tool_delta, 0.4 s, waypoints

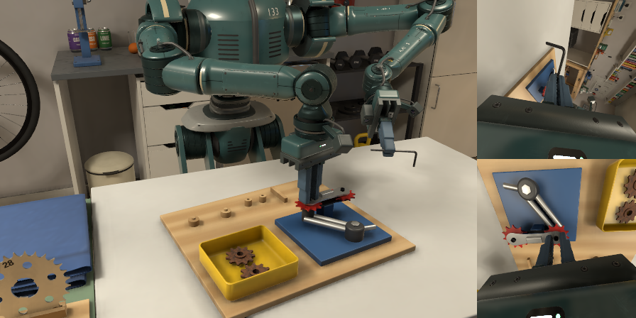R 128 385 697, 0 100 0, -79 0 -61, 14. L 308 345 814, -8 49 -87, -4 -87 -49, 3. Base. Camera 1271, 0 41 91, 100 1 0

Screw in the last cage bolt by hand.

R500500499500500389500 L500500500500500500497 B500500500
